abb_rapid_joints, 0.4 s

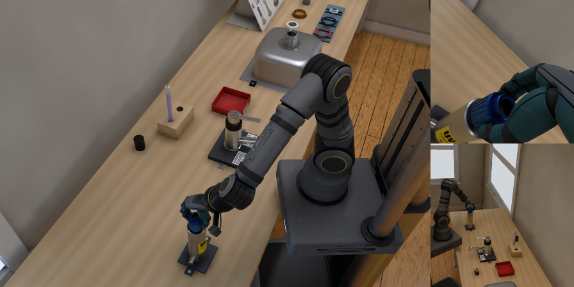R joints 13 11 50 121 -56 53 106, 423 145 197, -1 2 -100, 83 -56 -2, 35, tips 13 16 104, 18 64 105, 4 63 106. Torso joints 538. Base. Camera 397 707 1138, -2 -66 -75, -100 3 1
MoveAbsJ [12.6,10.8,50.3,121.3,-56.1,52.9,106.4], vmax, fine, tool0;
g_MoveTo 34.9;
Set_thumb [13.4,16.3,104.4];
Set_index [17.7,64.3,105.1];
Set_middle [4.3,63.3,105.7];
Set_torso [537.7];
Set_base [0.0,0.0,0.0];

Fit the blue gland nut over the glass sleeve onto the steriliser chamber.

MoveAbsJ [-4.1,35.9,40.3,89.8,-42.5,96.1,153.2], vmax, fine, tool0;
g_MoveTo 20.2;
Set_thumb [14.7,28.7,102.2];
Set_index [17.0,52.1,103.0];
Set_middle [4.6,56.5,104.4];
Set_base [0.1,0.2,0.0];
